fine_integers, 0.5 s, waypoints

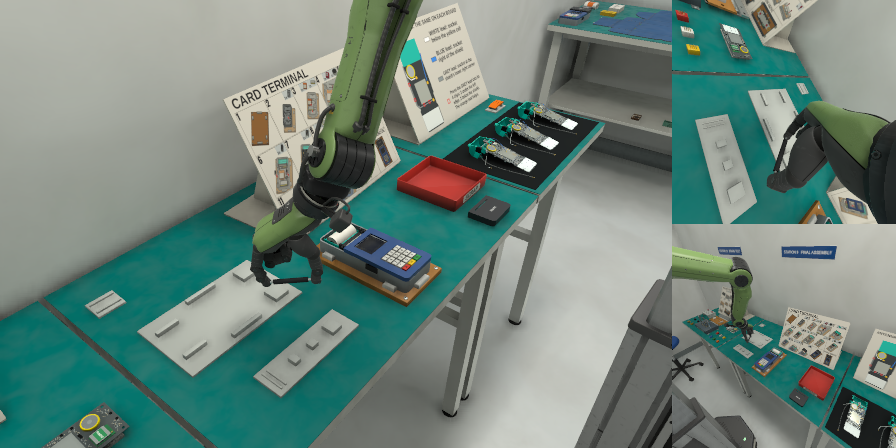R 153 -545 916, -15 4 -99, 64 -76 -13, 42, tips 15 7 124, 15 84 126, 6 45 63, -10 43 56. Base. Camera 550 -73 1443, -60 -56 -57, -69 73 0
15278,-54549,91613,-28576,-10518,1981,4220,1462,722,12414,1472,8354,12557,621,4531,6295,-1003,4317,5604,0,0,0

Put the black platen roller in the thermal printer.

4991,-58068,90636,-23312,-17306,404,2727,1451,1706,12371,1606,7357,12460,622,4540,6297,-1001,4276,5602,-2,0,1
